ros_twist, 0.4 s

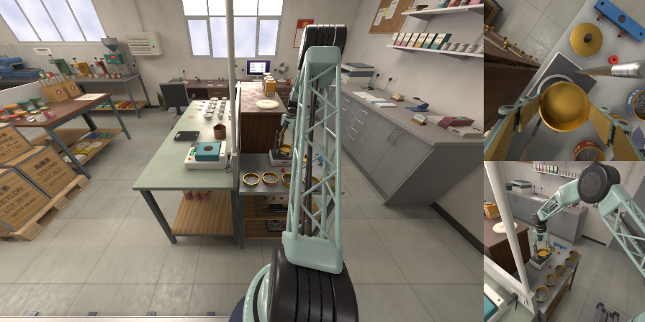R 582 -724 139, -2 2 -100, -98 21 2, 104. Base. Camera 46 154 805, 59 -50 -63, -65 -76 0

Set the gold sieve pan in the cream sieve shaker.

twist: {linear: {x: 0.029, y: -0.026, z: -0.002}, angular: {x: 0.00, y: 0.00, z: 0.07}}
gripper: {position: 0.094}
cmd_vel: {linear: {x: 0.000, y: 0.000}, angular: {z: 0.000}}
